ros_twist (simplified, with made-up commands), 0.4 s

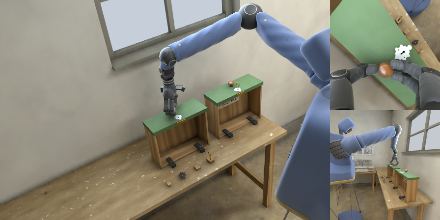R 845 66 294, 0 1 -100, -53 85 1, 26, tips 0 -26 158, 15 21 158, -15 24 160. Base. Camera -236 947 1268, 65 -50 -57, -68 -72 -15

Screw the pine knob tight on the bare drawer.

twist: {linear: {x: 0.001, y: 0.001, z: 0.005}, angular: {x: -0.02, y: -0.01, z: -0.01}}
gripper: {position: 0.030}
thumb: {thumb_x: 0.000, thumb_y: -0.055, thumb_z: 0.026}
index: {index_x: 0.000, index_y: 0.038, index_z: 0.016}
middle: {middle_x: 0.000, middle_y: 0.048, middle_z: 0.019}
cmd_vel: {linear: {x: 0.000, y: 0.000}, angular: {z: 0.000}}
